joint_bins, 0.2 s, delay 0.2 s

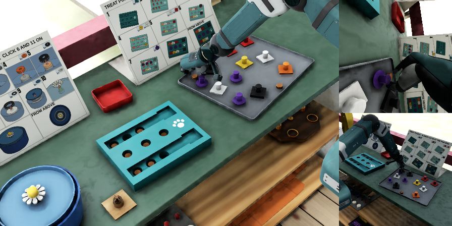R joints -8 58 84 -7 -42, 750 83 848, 30 -36 -88, 77 64 0, 18, tips 15 23 125, 15 69 125, 6 44 74. Torso joints 663. Camera -222 764 1785, 63 -36 -68, -57 -82 -9

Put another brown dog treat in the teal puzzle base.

130 125 135 124 128 49 128 128 128 128 128 128 128 128 128 128
